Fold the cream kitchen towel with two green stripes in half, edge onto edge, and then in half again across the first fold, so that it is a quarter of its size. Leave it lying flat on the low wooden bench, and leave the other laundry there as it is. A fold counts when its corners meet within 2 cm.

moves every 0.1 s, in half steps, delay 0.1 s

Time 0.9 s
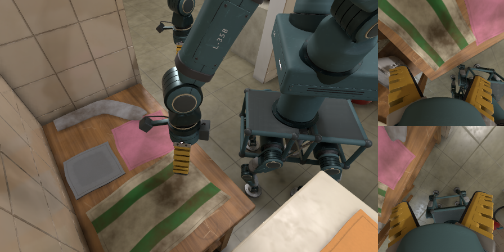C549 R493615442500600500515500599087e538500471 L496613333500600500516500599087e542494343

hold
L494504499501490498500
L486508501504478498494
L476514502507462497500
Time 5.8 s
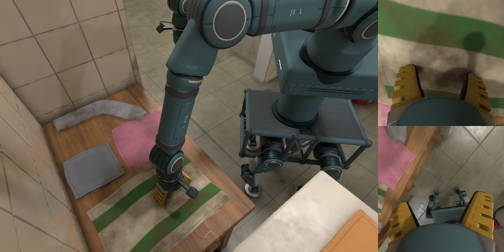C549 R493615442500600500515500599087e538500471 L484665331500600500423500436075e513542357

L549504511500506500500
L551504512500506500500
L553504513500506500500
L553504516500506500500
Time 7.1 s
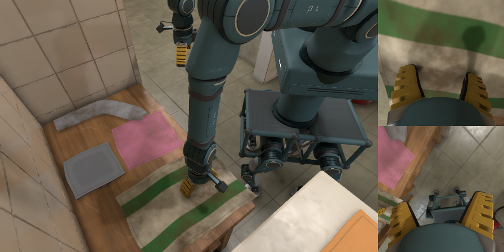C549 R493615442500600500515500599087e538500471 L505665336500600500418500443074e518533348

L515450514497500505500
R500500500 L523438528491500511497
L536448548481500524497e531444477
L545466565475500534500e522472479
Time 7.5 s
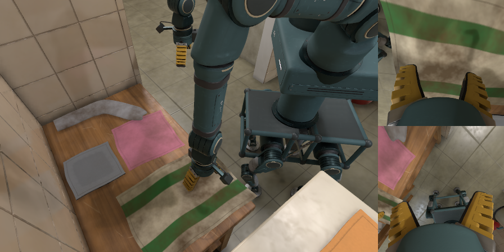C549 R493615442500600500515500599087e538500471 L508656339496600497418495443074e521524347

L550476575472500542500e498500503
L549478577470500545500e465524549
L545490572466500547500e437564595
L538506561465500549500e431606610
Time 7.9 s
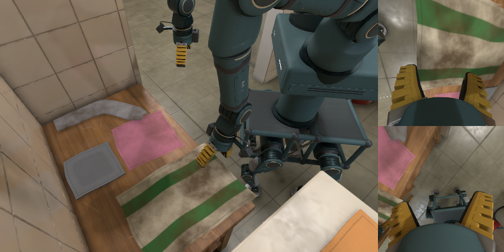C549 R493615442500600500515500599087e538500471 L519649355466591477425459447072e518526353

L531520549465500549500e443642601
L524528538464500548500e462658582
L517530527469500540500
L513524522477500530497
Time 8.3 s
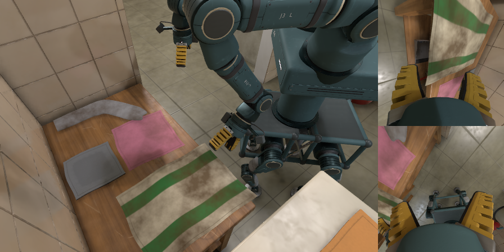C549 R493615442500600500515500599087e538501471 L525654365439567458445426461072e510554371

L505512510487500518500
hold
hold
hold
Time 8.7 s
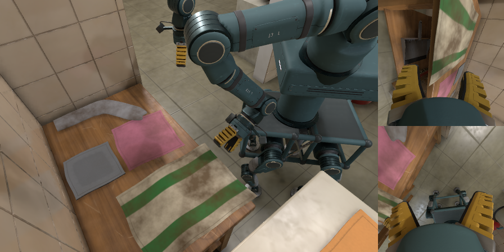C549 R493615442500600500515500599087e538501471 L526656367433557453453418467070e510561374

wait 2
L498512499499500502500
L494524499
L490536497
L487542494
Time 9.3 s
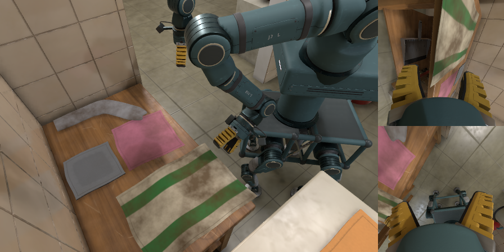C549 R493615442500600500515500599087e538501471 L526658367432556453454417468070e510564374

L482538491
L478528489
L478514486
L481502486501500498465
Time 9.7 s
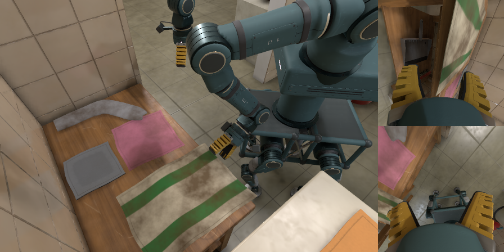C549 R493615442500600500515500599087e538501471 L522666365432556453454417468070e511568373

L487496490
L493494496500500500460
L498494499500500500460
L500494500500500500460
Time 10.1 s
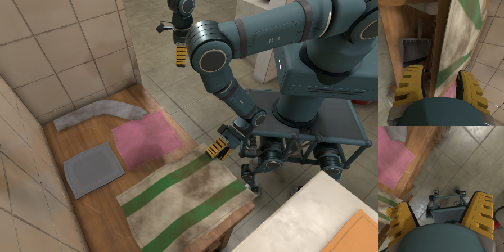C549 R493615442500600500515500599087e538501471 L519665363432557453454417468033e510565372

L500496500500500500472
hold
hold
hold
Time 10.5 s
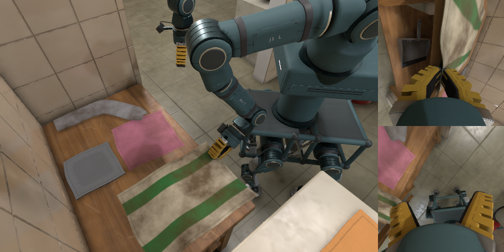C549 R493615442500600500515500599087e538501471 L519664363432556453454417468001e510565372

hold
L506490506506500490500
L512478514515500479500
L518460525525500466500
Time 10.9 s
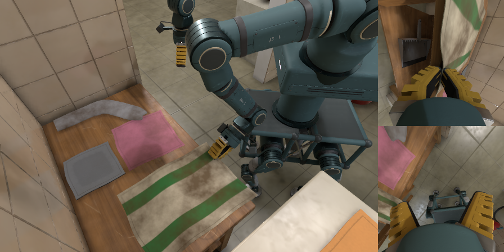C549 R493615442500600500515500599087e538501471 L520664363434559453452419467001e510563372

L523448528530500458500
L525440532532500456500e514360473
L526438534530500458500
L528438536527500460500
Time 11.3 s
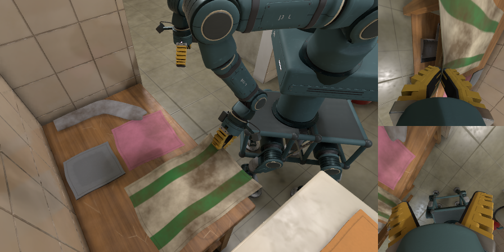C549 R493615442500600500515500599087e538500471 L525652370456584469431446452001e512533365

L527440533525500463500
L522450530519500472500
L515464521514500481500
L507482511509500489500
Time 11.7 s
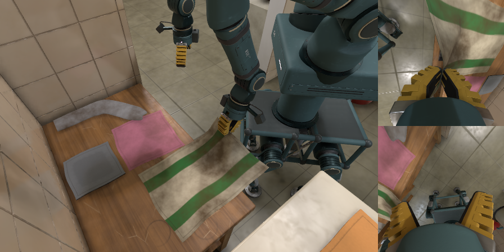C549 R493615442500600500515500599087e538500471 L530641376476596483422471445001e519515364

hold
L500500500501500498500
hold
hold
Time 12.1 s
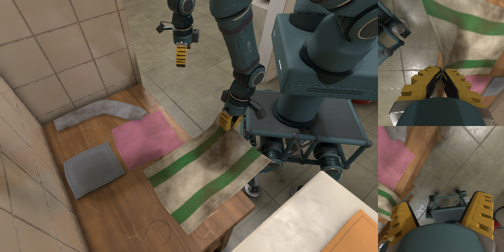C549 R493615442500600500515500599087e538500471 L531639377480597486421475444001e520513363

L500500500
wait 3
L498498499501500498500
L493494496505500491500
L487486490511500481500
L479476485519500472500
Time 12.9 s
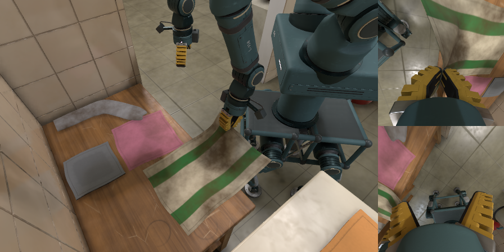C549 R493615442500600500515500599087e538500471 L530639377482598487420478444001e520511363

L471470482526500465500
L461470479530500462500
L452472475530500462500e495482570
L446476469528500461500e484508549
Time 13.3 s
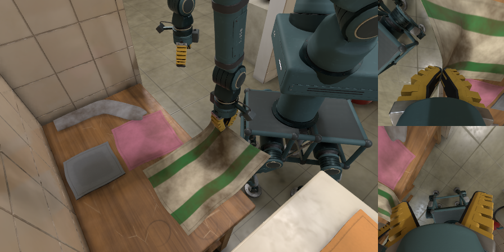C549 R493615442500600500515500599087e538500471 L524634373505600504418506443001e525501368

L439480458526500462500e478528521
L436486452523500462500e472550497
L430496450521500469500
L429508452516500477500
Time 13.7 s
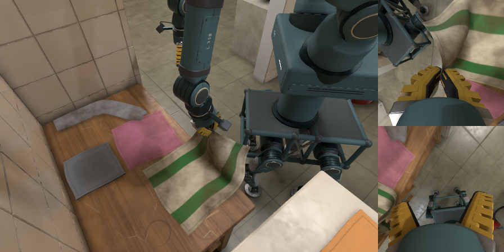C549 R493615442500600500515500599087e538500471 L512629365530593521424537447001e521505374

L432522454511500486500
L431532456
L433542457500500500500
L435548456495500509500
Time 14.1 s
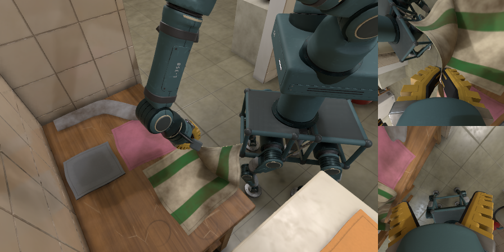C549 R493615442500600500515500599087e538500471 L497633355541586529429550450001e515521369

L441554459491500515500
L444558461485500521500
L447562463482500526500
L451562465480500530500
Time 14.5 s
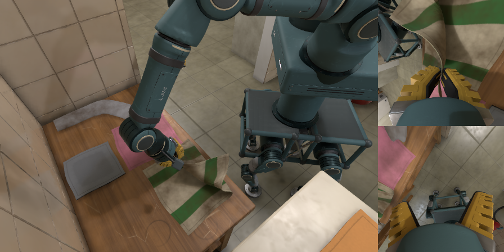C549 R493615442500600500515500599087e538500471 L484644347534591524425542448001e512534366

L463550473483500525500
L475536483486500519500
L486520492
hold
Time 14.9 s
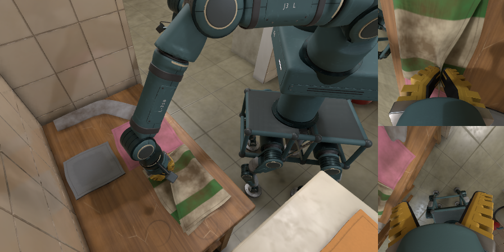C549 R493615442500600500515500599087e538500471 L476655341518598512420521444001e511542365

hold
hold
hold
hold
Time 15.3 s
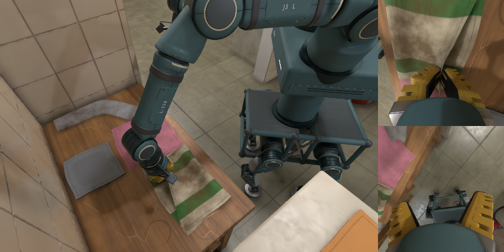C549 R493615442500600500515500599087e538500471 L476655341517598511420520444001e511542365

hold
L497508498497500505500
L491516495494500510500
L488520493493500512500
L488520493493500512526
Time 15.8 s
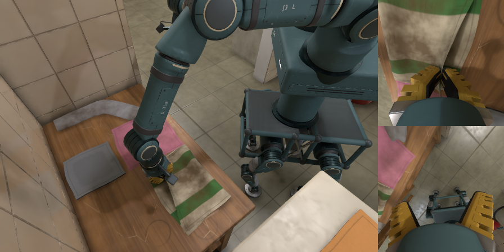C549 R493615442500600500515500599087e538500471 L475657340512599509419515444001e511542365

L493512496
hold
L500500500
hold
